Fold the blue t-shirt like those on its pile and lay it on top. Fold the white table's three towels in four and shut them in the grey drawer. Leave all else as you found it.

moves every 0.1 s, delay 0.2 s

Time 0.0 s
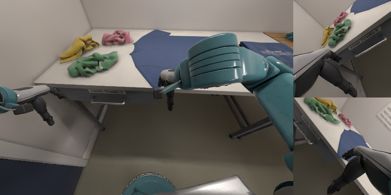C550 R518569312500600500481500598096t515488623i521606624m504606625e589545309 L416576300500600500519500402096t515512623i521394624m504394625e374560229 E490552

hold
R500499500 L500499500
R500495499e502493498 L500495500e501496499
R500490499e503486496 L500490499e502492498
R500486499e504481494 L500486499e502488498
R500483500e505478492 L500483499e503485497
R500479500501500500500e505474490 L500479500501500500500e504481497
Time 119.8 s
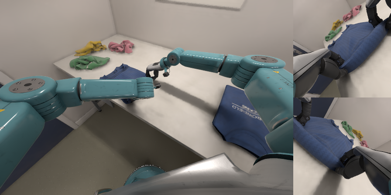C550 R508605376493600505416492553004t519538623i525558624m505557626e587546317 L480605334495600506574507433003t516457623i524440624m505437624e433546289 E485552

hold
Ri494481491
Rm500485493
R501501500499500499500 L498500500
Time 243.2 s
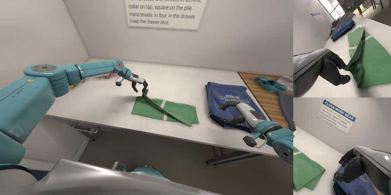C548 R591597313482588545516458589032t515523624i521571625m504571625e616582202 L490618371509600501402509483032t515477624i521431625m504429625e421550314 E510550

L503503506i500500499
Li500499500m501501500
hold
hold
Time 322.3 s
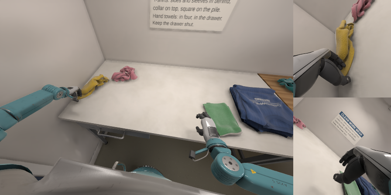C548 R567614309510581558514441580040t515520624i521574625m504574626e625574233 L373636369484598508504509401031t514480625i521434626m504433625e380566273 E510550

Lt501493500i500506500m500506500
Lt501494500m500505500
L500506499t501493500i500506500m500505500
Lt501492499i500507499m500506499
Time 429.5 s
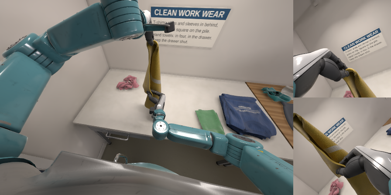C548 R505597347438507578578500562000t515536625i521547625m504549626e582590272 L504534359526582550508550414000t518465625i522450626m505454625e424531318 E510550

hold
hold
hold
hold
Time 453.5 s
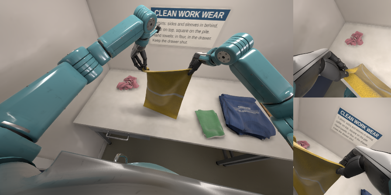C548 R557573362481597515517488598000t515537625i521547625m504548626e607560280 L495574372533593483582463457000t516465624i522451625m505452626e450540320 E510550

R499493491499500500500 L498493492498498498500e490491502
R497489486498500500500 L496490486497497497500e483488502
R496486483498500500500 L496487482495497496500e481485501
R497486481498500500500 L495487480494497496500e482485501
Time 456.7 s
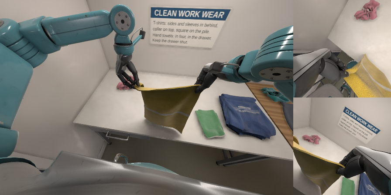C548 R550564321480598504517500599000t515537625i521547625m504548626e617551274 L488569331551580469580443483000t516465624i522451625m505452626e418523315 E510550

hold
hold
hold
hold
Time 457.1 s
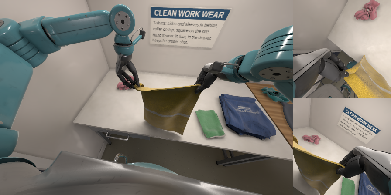C548 R550564321480598504517500599000t515537625i521547625m504548626e617551274 L488569331551580469580443483000t516465624i522451625m505452626e418523315 E510550

hold
hold
hold
hold
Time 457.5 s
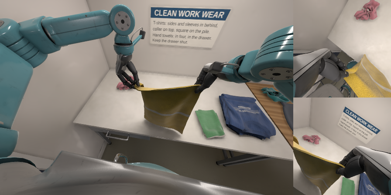C548 R550564321480598504517500599000t515537625i521547625m504548626e617551274 L488569331551580469580443483000t516465624i522451625m505452626e418523315 E510550

hold
hold
hold
hold
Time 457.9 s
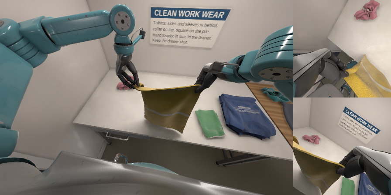C548 R550564321480598504517500599000t515537625i521547625m504548626e617551274 L488569331551580469580443483000t516465624i522451625m505452626e418523315 E510550

hold
hold
hold
hold
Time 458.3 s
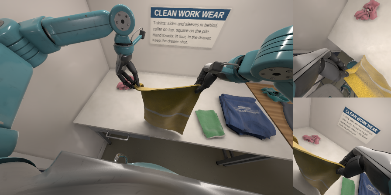C548 R550564321480598504517500599000t515537625i521547625m504548626e617551274 L488569331551580469580443483000t516465624i522451625m505452626e418523315 E510550

hold
hold
hold
hold
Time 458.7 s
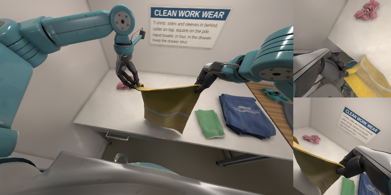C548 R550564321480598504517500599000t515537625i521547625m504548626e617551274 L488569331551580469580443483000t516465624i522451625m505452626e418523315 E510550

hold
hold
hold
hold
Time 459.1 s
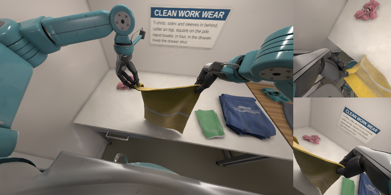C548 R550564321480598504517500599000t515537625i521547625m504548626e617551274 L488569331551580469580443483000t516465624i522451625m505452626e418523315 E510550

hold
hold
hold
hold
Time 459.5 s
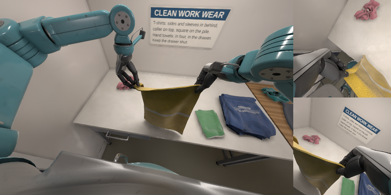C548 R550564321480598504517500599000t515537625i521547625m504548626e617551274 L488569331551580469580443483000t516465624i522451625m505452626e418523315 E510550

hold
hold
hold
R501500504 L500500504
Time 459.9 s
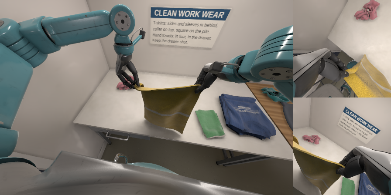C548 R550564321480598504517500599000t515537625i521547625m504548626e617551274 L488569331551580469580443483000t516465624i522451625m505452626e418523315 E510550

R501501508501500500500 L501500509e503494500
R502503513 L503501514e508490501
R503504517502500500500 L503501518e510493502
R504504519 L503502519
R504504520502500500500 L503502519
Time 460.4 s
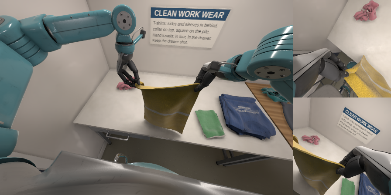C548 R550565324480598504517499599000t515537625i521547625m504548626e617552274 L489570335551580468580443483000t516465624i522451625m505452626e419521315 E510550

R503505519 L504502519
R503505518502500500500 L504503519501500500500
R504506518 L503504518502500500500
R504506518502500499500 L503505518
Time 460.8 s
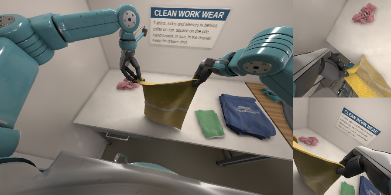C548 R552567332480598506517497599000t515537625i521547625m504548626e616553274 L490570343551580468580443483000t516465624i522451625m505452626e424521317 E510550

R503506518 L503505518502500500500
R503507518502500500500 L503506518503500501500
R503508518502500500500 L503506518503500501500
R503508517 L504507517503501501500
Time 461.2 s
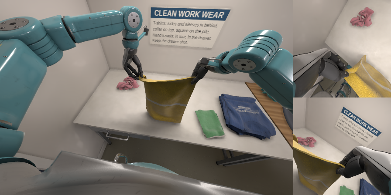C548 R553569340481598508516495599000t515537625i521547625m504548626e614554275 L491572351550581470580443482000t516465624i522451625m505452626e429523318 E510550

R503509517502500500500 L504508517504502502500
R503510517 L503509517505502502500
R503510516502500500500 L503509516505502503500
R503510515502500499500 L503509515505502503500
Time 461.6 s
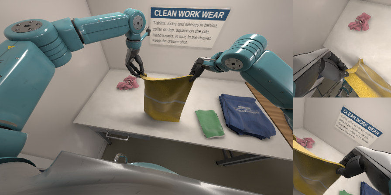C548 R554573348481598511516493598000t515537625i521547625m504548626e613556276 L493575358548583473581446478000t516465624i522451625m505452626e434524319 E510550

R503509512 L503508512504502502500
R502507509501500500500 L502506509503502502500
R501504505 L501504505
R500502501501500500500
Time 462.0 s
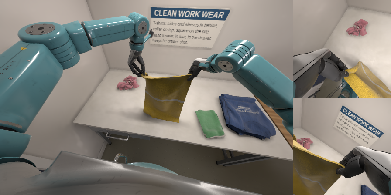C548 R555577354482598512516491598000t515537625i521547625m504548626e611558277 L494579365544587476582450472000t516465624i522451625m505452626e439525320 E510550

hold
hold
hold
hold
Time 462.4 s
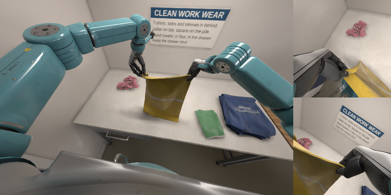C548 R555578355482597514516489598000t515537625i521547625m504548626e611559277 L494580366543587477583452471000t516465624i522451625m505452626e441526320 E510550

hold
hold
hold
hold
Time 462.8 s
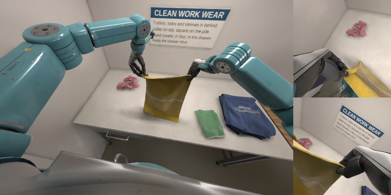C548 R555578355482597514516489598000t515537625i521547625m504548626e611559277 L494580366543587477583452471000t516465624i522451625m505452626e441526320 E510550

hold
hold
hold
hold
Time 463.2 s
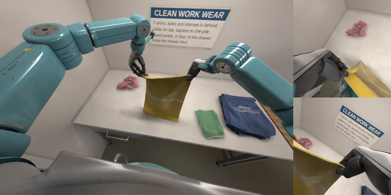C548 R555578355482597514516489598000t515537625i521547625m504548626e611559277 L494580366543587477583452471000t516465624i522451625m505452626e441526320 E510550

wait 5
R500500501500500501500 L500497500
R500501503 L500495501
R501503504501500502500 L501492503501500500500
R501504504502500503500 L502490504
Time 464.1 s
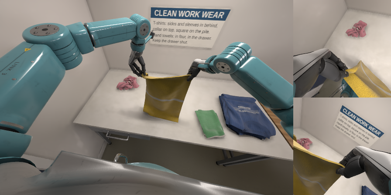C548 R555578355481597514516489598000t515537625i521547625m504548626e611559277 L494580366543587477583452471000t516465624i522451625m505452626e441526320 E510550

R501505505502500503500 L502489504501501500500
R500505505501499503500 L502488503
R500505505501499503500 L501489503e504491498
R500504505502500503500 L501489504501500500500
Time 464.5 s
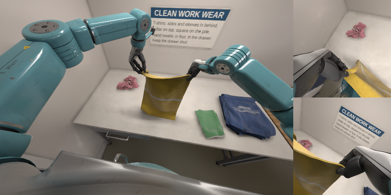C548 R556580357478596515516488598000t515537625i521547625m504548626e611560276 L494576367543588478582452470000t516465624i522451625m505452626e442524320 E510550

R501504505502500503500 L502489504
R501505505501500503500 L502489503501500500500
R501505506501500503500 L502489503501501500500
R500504505501499503500 L502489504
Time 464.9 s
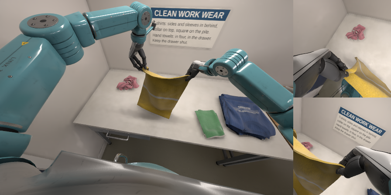C548 R555582359474595517516487598000t515537625i521547625m504548626e611562275 L495572369543588479582452469000t516465624i522451625m505452626e444521319 E510550

R500503504501499502500 L501491503
R501503503501500502500 L501493502501500500500
hold
hold
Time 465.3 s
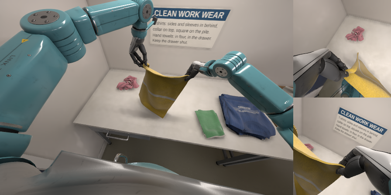C548 R556584362470594518516487598000t515537625i521547625m504548626e611563275 L496567370543588479582453468000t516465624i522451625m505452626e447519319 E510550

hold
hold
hold
hold
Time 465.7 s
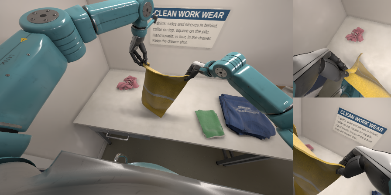C548 R556584362469593518516486598000t515537625i521547625m504548626e611564274 L496566370543588480582453468000t516465624i522451625m505452626e447519319 E510550

hold
hold
hold
hold
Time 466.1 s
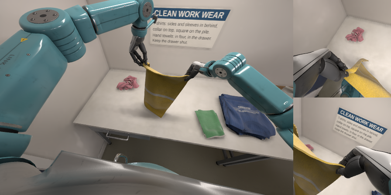C548 R556584362469593518516486598000t515537625i521547625m504548626e611564274 L496566370543588480582453468000t516465624i522451625m505452626e447519319 E510550

hold
hold
hold
hold
